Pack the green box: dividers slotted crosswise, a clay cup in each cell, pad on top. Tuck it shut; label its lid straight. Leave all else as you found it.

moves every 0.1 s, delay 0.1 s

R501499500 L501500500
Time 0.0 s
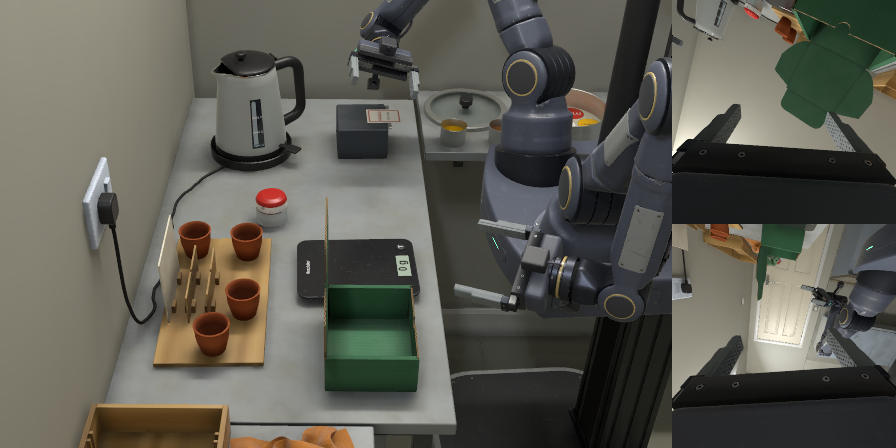C536 R525698642502507400597526504110e571632699 L554709524409507541464538415110e610627498

R501502500 L501502500
R501509500e500509500 L501509500e500509499
R501516500e501517500 L501516500e500516502
R501518500e501520499 L501518500e500518504
R501512500e501514499 L501512500e500513503
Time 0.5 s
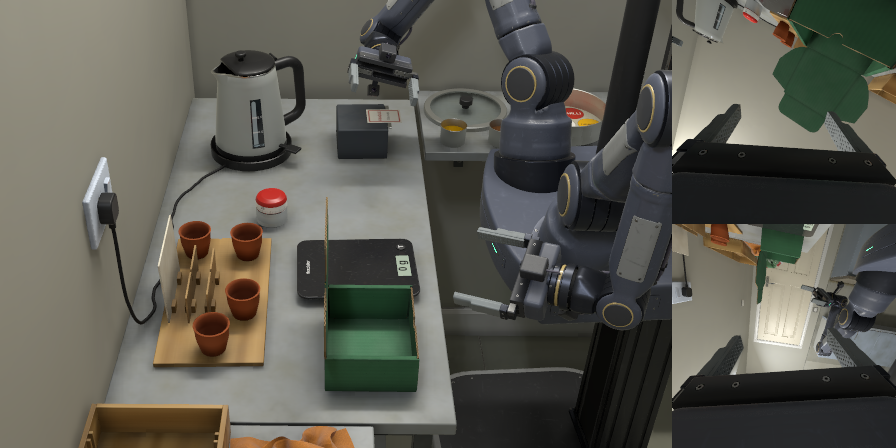C536 R525703642502507400597526504110e571635699 L554714524409507541465538415110e610631497

R501505500
hold
hold
hold
hold
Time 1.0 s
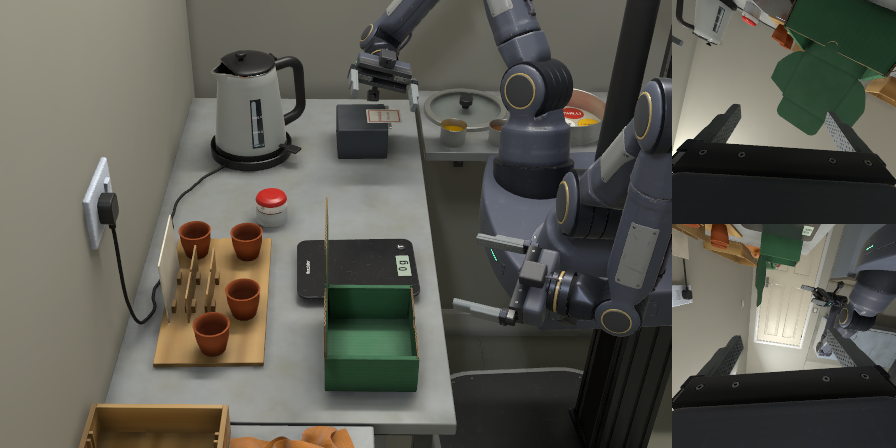C536 R525705642502507400597526504110e571639699 L554716524409507541465538415110e610634498

B500500502
B500501509
B499502520
B498504534
L501500500 B498505545
B497506556
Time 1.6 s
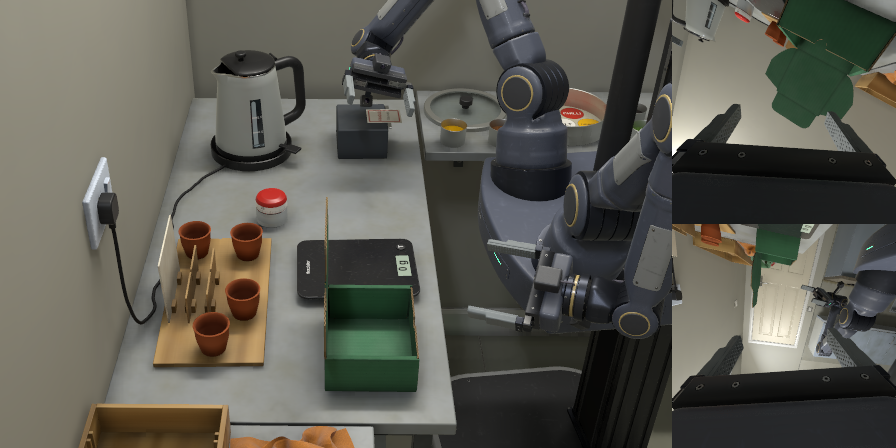C536 R523705634509507401596526510110e566639696 L560716518406507535471538412110e616634497

B497506565
B496507572
B496508578
B496509581
B496509583
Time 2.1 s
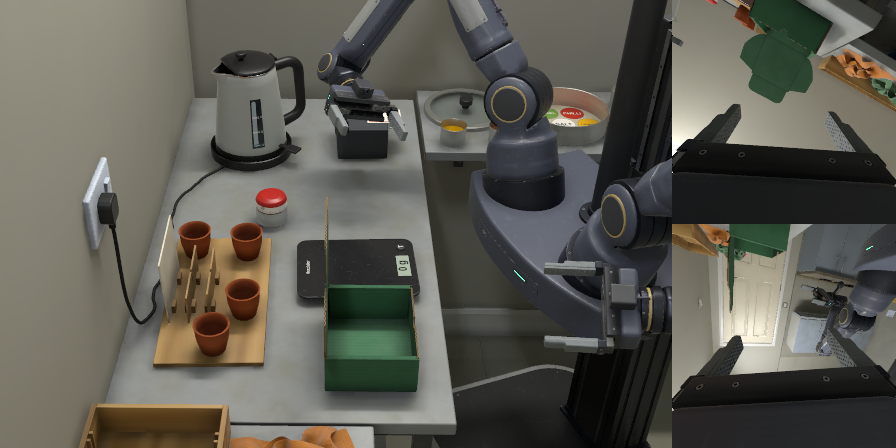C536 R520705606533507406591526533110e548639678 L584716503401507511493538408110e642634496

B496508581
B496508578
B496508574
B497507568
B497506556
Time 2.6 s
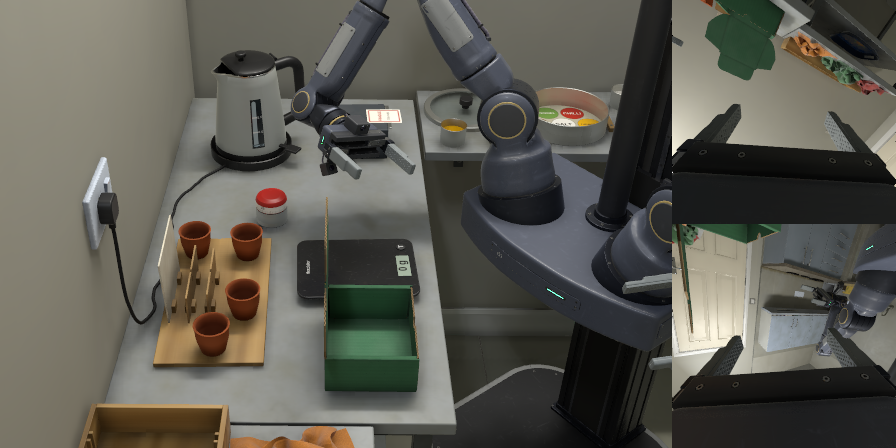C536 R525705574558507419578526557110e532639650 L615716493402507483519538409110e674634503

B498505547
B498504535
B499502524
hold
hold
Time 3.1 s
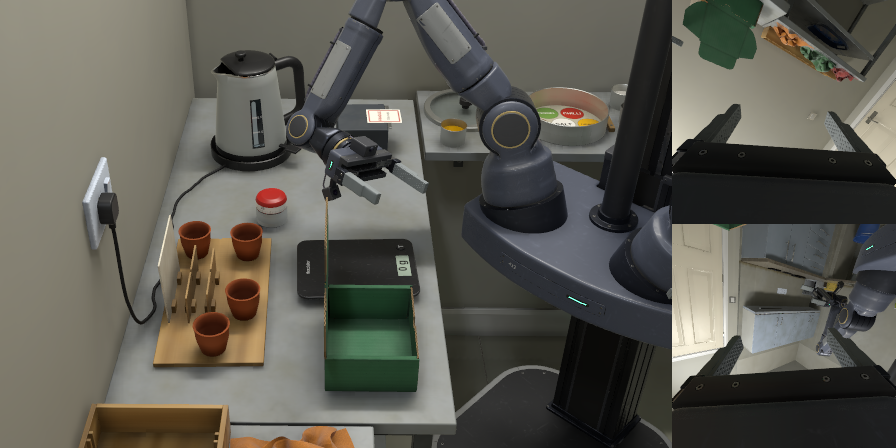C536 R530705560568507427569526567110e526639634 L631716492405507470531538413110e689634510

hold
hold
hold
R496502503499496506460 L491497500499507501460
R490505506498491512460 L481495500498513503460
R487508507497489516460 L475494500498517504460
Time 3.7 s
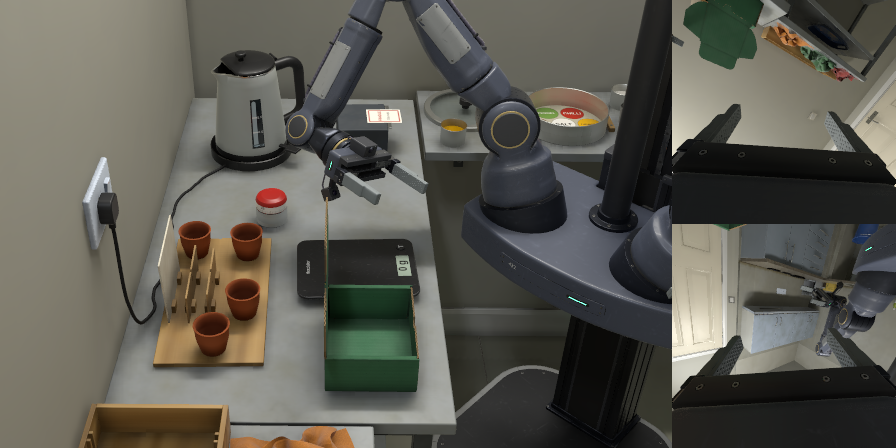C536 R530706561569508428568528568110e526639634 L629716492404507473528538412110e689634510

R487508506497489516500 L474493501497518504500
R487507506497489516460 L472492503497518504460
R486507506497489516460 L471492506496518504460
R485508507496489516460 L469491509496517505460
R484508507496489517460 L467490512495517506460
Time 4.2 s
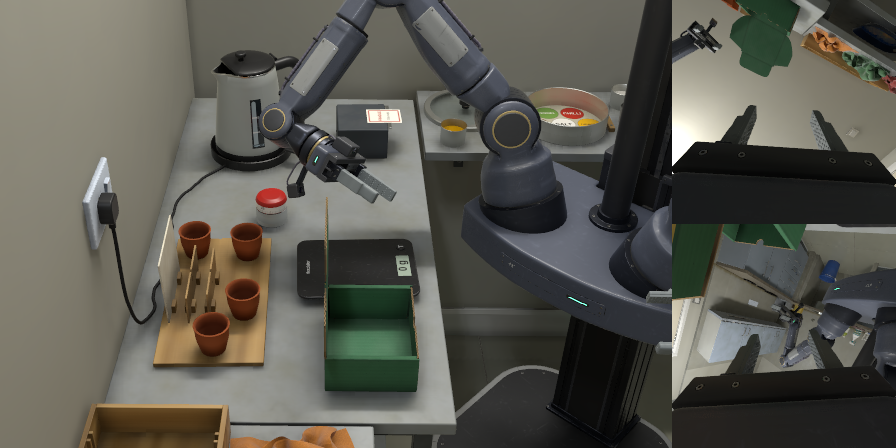C536 R522710564577525442542548577055e523641632 L615712492400499504496534406070e687637503

R484508506496489517473 L464489516495517506460
R484508505496489516500 L462488519494517506467
R483508505496489516500 L460487523494516507500
R482507505496489516500 L457486527494516508500
R482507505496489516500 L457485529493515508500
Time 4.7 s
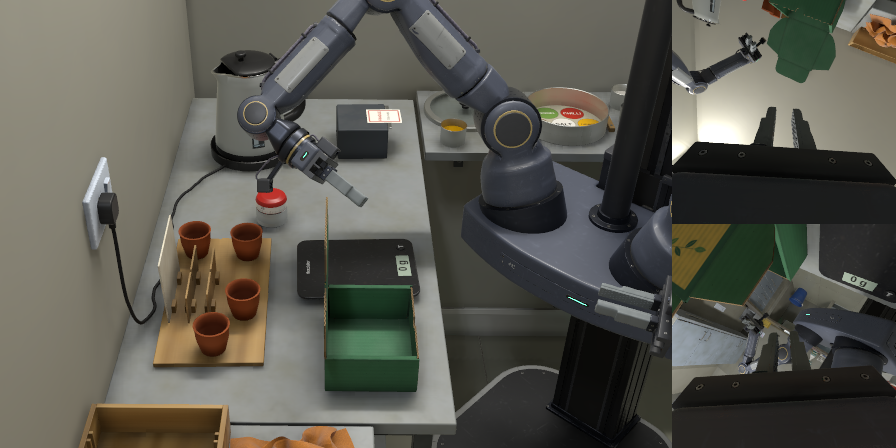C536 R513714566577544455511562578014e521643629 L595707500407491534464523409020e681641494

R481508504496489516500 L458484530493515508500
R480508504495489516500 L458484530493515508500e475513480
R480507503495489516500 L460484529494515508500
R480507503495490516500 L468487523495513507500
R479507502495490517500 L477490518496510505500
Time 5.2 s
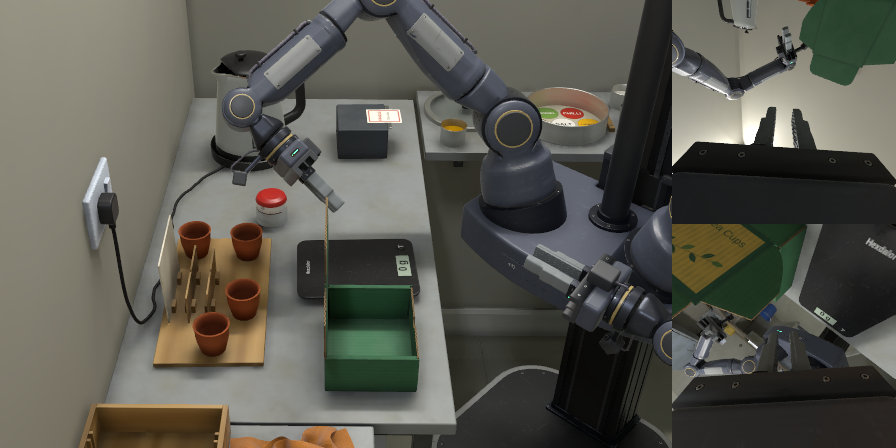C536 R503718568571561465478567571014e519644627 L573699515421484560439506421020e669648483

R479507503495490516500 L489495509498505503500
R479506502494489516500 L497497503
R478506502494489516500
R478506501494490516500
R478506501494490516500
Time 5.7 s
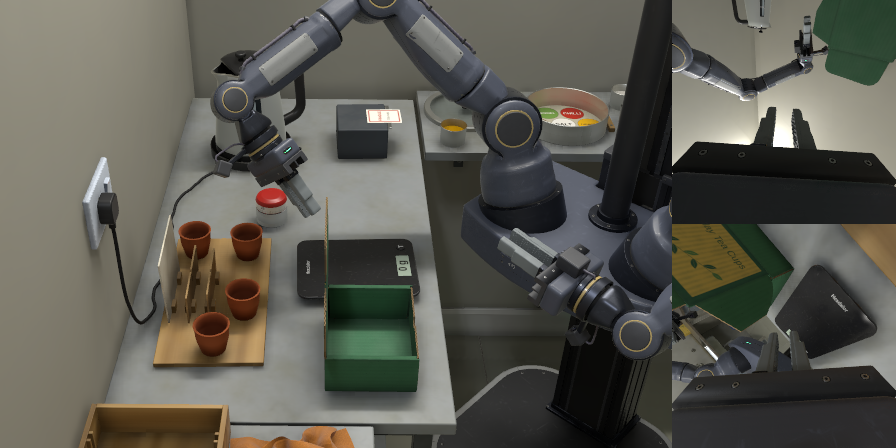C536 R492722569557576470447563557014e518645626 L566696519428482567432500427020e663650481

R478506501493490516500
R477505500493490517500
R477504500493490516500
R478503500493491516500
R477504500493491516500
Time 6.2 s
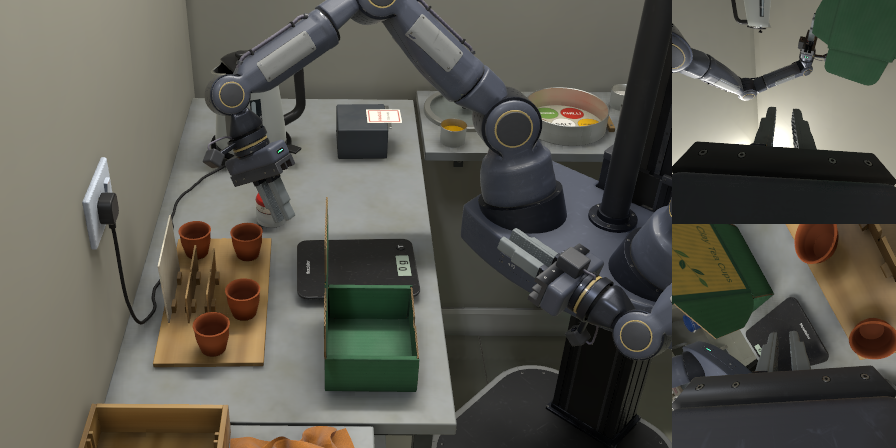C536 R480725568540586468422550538014e518646627 L566696519428482567432500427020e663650481

R477503499492491516500
R477503499492491516500
R477502499492491516500
R478501499492491516500
R478501499491492516500
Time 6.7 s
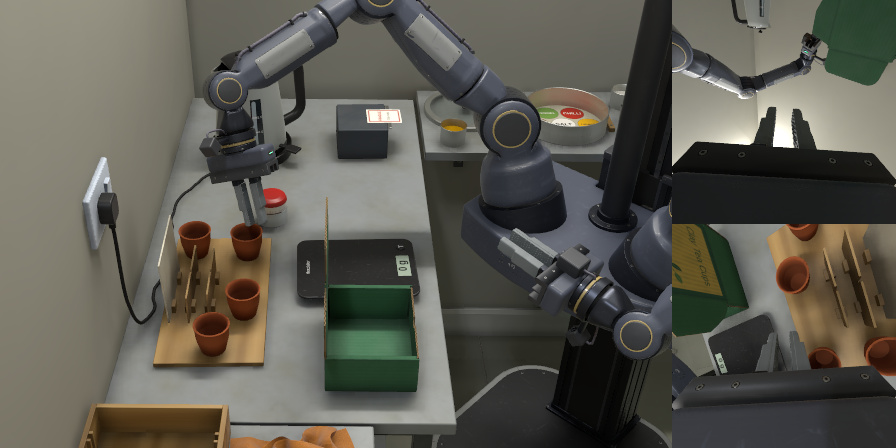C536 R467727568521590461406530518014e517647630 L566696519428482567432500427020e663650481

R477501499491492516500
R478501498491492515500
R477503498491492515500
R478511498492493514500
R479520499493495512500
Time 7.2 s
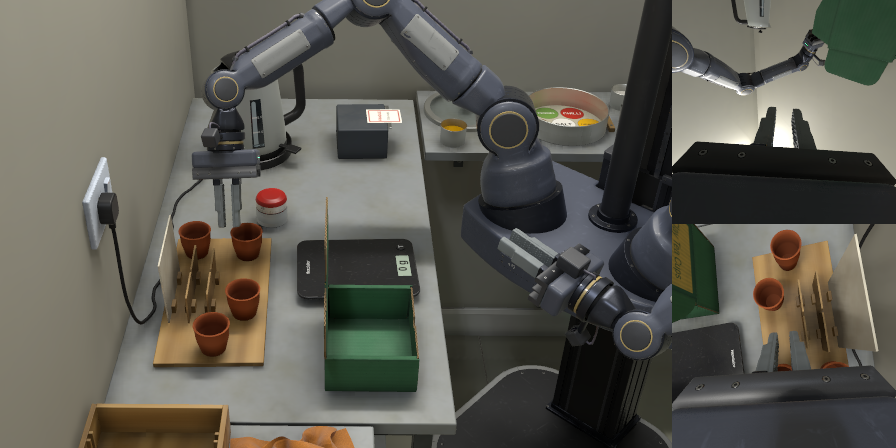C536 R455728566504585448400505501014e516650635 L567696519428482567432500427020e663650481

R484525499495497507500
R491524500
R497515500
hold
R501499501
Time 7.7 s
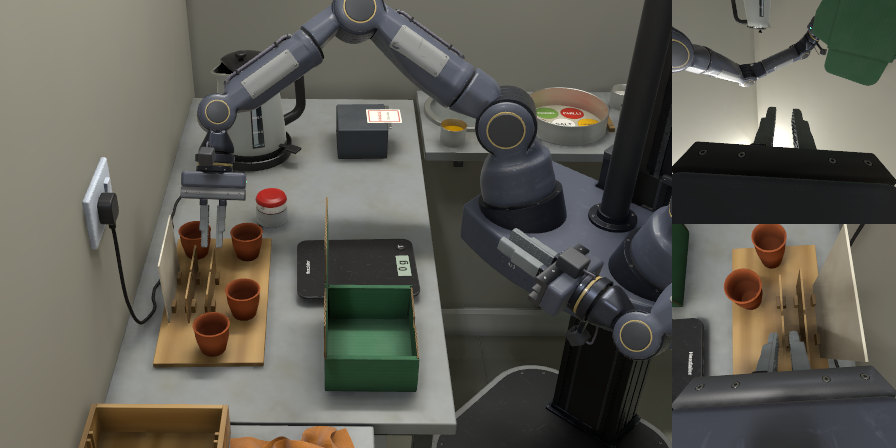C536 R448739566498582442400494495014e510659637 L566696519428483567432500427020e663650481

hold
hold
R501499500
hold
R502498499 L502499500
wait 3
R500507501
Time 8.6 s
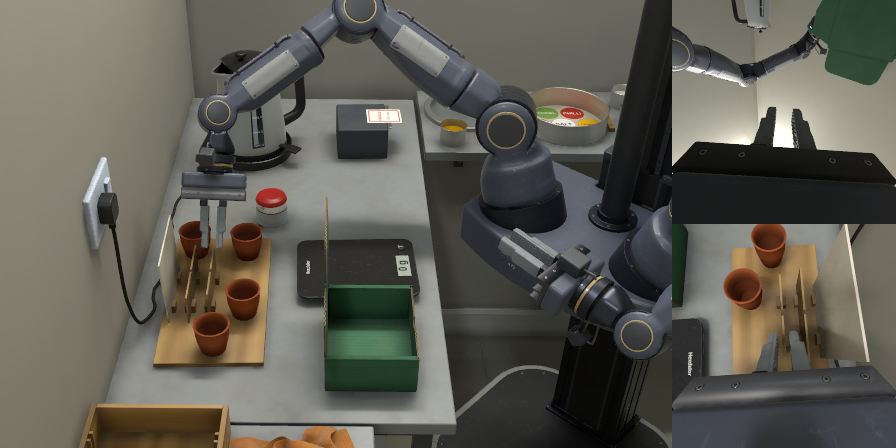C536 R448739566498582442400494496014e511658637 L567696519428482567432500427020e663650481

R500514501
R500518501
R501516500501501501500e495510502
R501510500e497507502
Re499503501
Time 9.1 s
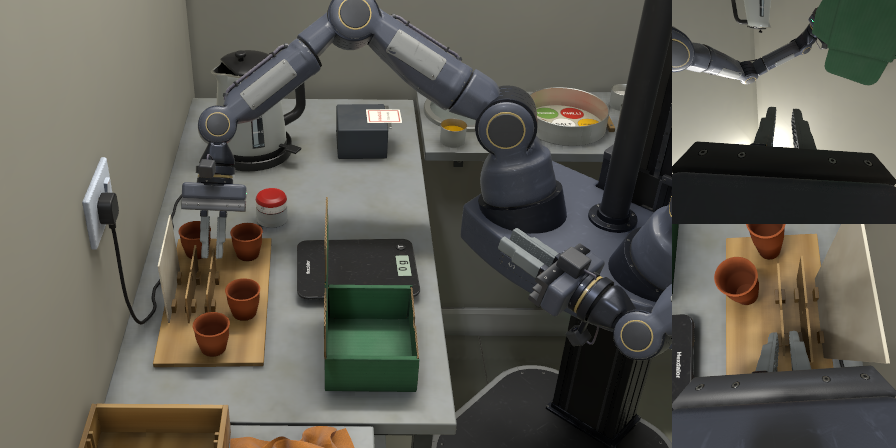C536 R448746566497582443400494496014e509662637 L567696519428482567432500427020e663650481

hold
R501499500500500500486
hold
hold
hold
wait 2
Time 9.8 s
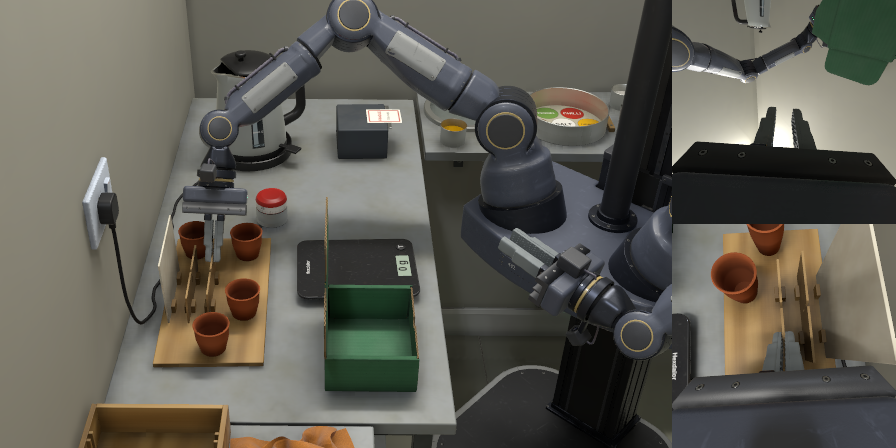C536 R448747566497582443400494496002e508663637 L567696519428482567432500427020e663650481

R500499501
hold
hold
R500485501
R500470501
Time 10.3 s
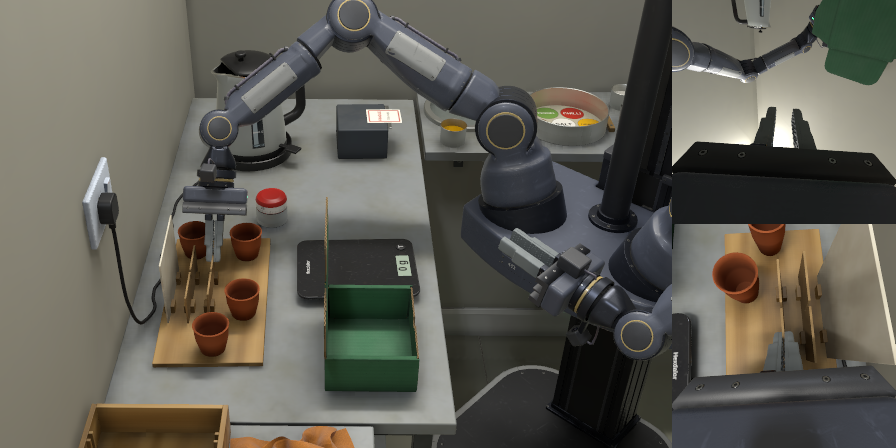C536 R448747566497582443400494496001e508663637 L567696519428482567432500427020e663650481

R502454501499500501500
R508449503498499500500
R521453511495495497500
R535463519493492496500
R546476525490489495500
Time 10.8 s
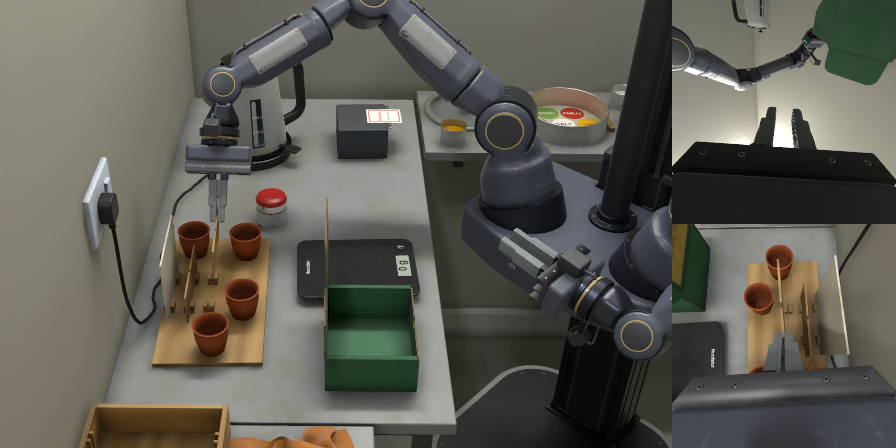C536 R453725569501580439400495493001e516652640 L567696519428482567432500427020e663650481

R551484528489488494500
R552488529488487493500
R553488528488487493500
R555488526488487493500
R557487522488487493500
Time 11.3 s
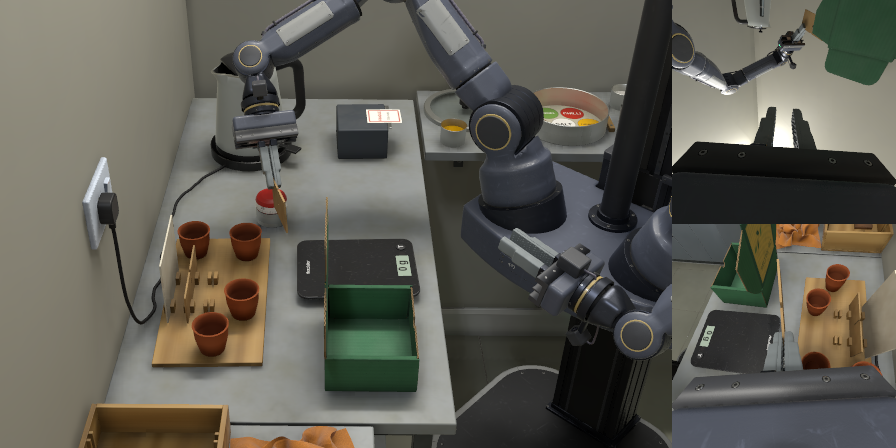C536 R478717583522566428404502473001e529645653 L567696519428482567432500427020e663650481

R559487516487486493500
R560486509487485493500
R560486499487485493500
R559486489487486493500
R552488475489488494500
